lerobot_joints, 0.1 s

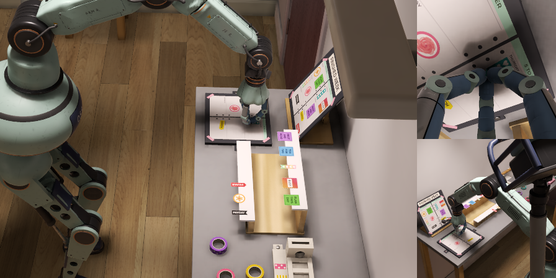R joints 1 52 74 0 49 58, 589 -16 31, -3 0 -100, 51 -86 -2, 1, tips 0 -9 146, 9 4 147, -7 4 146. Torso joints 283. Base. Camera 421 -1556 1467, 2 71 -70, 100 0 4
{"j1.pos": 1.4, "j2.pos": 51.7, "j3.pos": 73.5, "j4.pos": 0.1, "j5.pos": 49.2, "j6.pos": 58.0, "grip.pos": 1, "thumb_x.pos": 0.0, "thumb_y.pos": -8.5, "thumb_z.pos": 146.2, "index_x.pos": 8.5, "index_y.pos": 4.5, "index_z.pos": 147.2, "middle_x.pos": -6.6, "middle_y.pos": 3.7, "middle_z.pos": 146.4, "t1.pos": 283.1, "forward.pos": 0.0, "left.pos": 0.0, "turn_left.pos": 0.0}

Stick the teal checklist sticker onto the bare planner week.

{"j1.pos": 1.5, "j2.pos": 51.7, "j3.pos": 73.6, "j4.pos": 0.1, "j5.pos": 49.1, "j6.pos": 58.0, "grip.pos": 0, "thumb_x.pos": 0.0, "thumb_y.pos": -6.6, "thumb_z.pos": 145.3, "index_x.pos": 4.1, "index_y.pos": 2.3, "index_z.pos": 145.0, "middle_x.pos": -3.4, "middle_y.pos": 2.3, "middle_z.pos": 144.7, "t1.pos": 283.1, "forward.pos": 0.0, "left.pos": 0.0, "turn_left.pos": 0.0}
